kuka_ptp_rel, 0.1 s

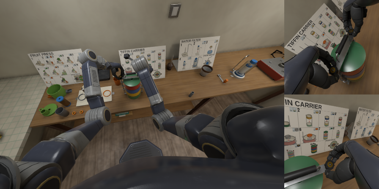R joints -21 35 3 87 -29 -93 59, 586 -117 241, 17 16 -97, 70 -71 0, 22, tips 14 28 124, 24 65 125, 7 65 125, -10 40 61, -21 40 55. L joints -13 49 15 65 22 -93 -35, 596 44 242, -16 -16 -97, -70 72 0, 22, tips 17 -29 124, 24 -65 125, 6 -66 125, -10 -40 59, -21 -40 54. Torso joints 678. Base. Camera 103 -13 745, 52 -11 -84, -21 -98 0

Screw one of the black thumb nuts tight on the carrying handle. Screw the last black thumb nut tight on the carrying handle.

R: PTP_REL {A1 -0.02, A2 -0.25, A3 -0.02, A4 0.14, A5 0.05, A6 0.38, A7 0.18}
R: GRIP(26.1)
R: SET_thumb({thumb_x -0.2, thumb_y -1.8, thumb_z 0.1})
R: SET_index({index_x 0.0, index_y 1.5, index_z 0.0})
R: SET_middle({middle_x -0.5, middle_y 2.5, middle_z 0.2})
L: PTP_REL {A1 0.04, A2 0.02, A3 0.02, A4 -0.07, A5 0.02, A6 0.02, A7 -0.05}
L: GRIP(26.3)
L: SET_thumb({thumb_x 0.4, thumb_y 1.3, thumb_z 0.1})
L: SET_middle({middle_x 0.0, middle_y -1.7, middle_z 0.1})
